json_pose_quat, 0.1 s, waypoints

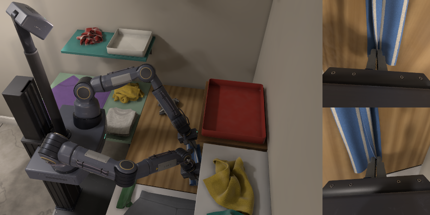R 709 -51 777, 42 5 -90, 90 10 43, 2. L 665 176 774, 42 4 -91, -90 -10 -42, 3. Base. Camera 681 -927 2154, -13 70 -70, 99 16 -2
{"right": {"position": [0.709, -0.051, 0.777], "rotation": [0.146, 0.652, 0.726, 0.163], "gripper": 0.002}, "left": {"position": [0.665, 0.176, 0.774], "rotation": [0.160, -0.726, 0.653, -0.145], "gripper": 0.003}, "base": [0.000, 0.000, 0.000]}

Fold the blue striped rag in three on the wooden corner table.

{"right": {"position": [0.708, -0.051, 0.776], "rotation": [0.145, 0.652, 0.727, 0.160], "gripper": 0.004}, "left": {"position": [0.661, 0.175, 0.775], "rotation": [0.160, -0.726, 0.654, -0.143], "gripper": 0.005}}
